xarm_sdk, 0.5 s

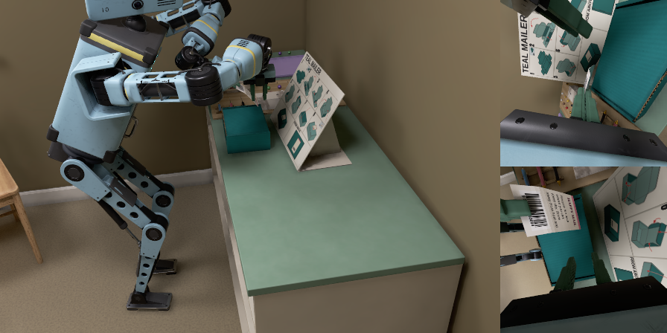R 533 -61 176, -2 24 -97, 100 10 0, 30. L 451 33 184, 81 10 -57, -57 -7 -82, 0. Base. Camera 528 -1727 918, -2 85 -53, 100 0 -5
right.set_servo_cartesian([533.1, -60.6, 175.5, 179.7, -14.1, 95.8])
right.set_gripper_position(231)
left.set_servo_cartesian([450.8, 33.0, 184.1, -124.8, 0.1, -83.2])
left.set_gripper_position(0)
base.move(0.0, 0.0, 0.0)

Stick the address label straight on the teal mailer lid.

right.set_servo_cartesian([532.9, -60.9, 175.7, 179.7, -14.1, 95.8])
left.set_servo_cartesian([460.5, -53.6, 170.9, -125.1, -0.1, -83.4])
base.move(0.0, -0.1, 0.0)
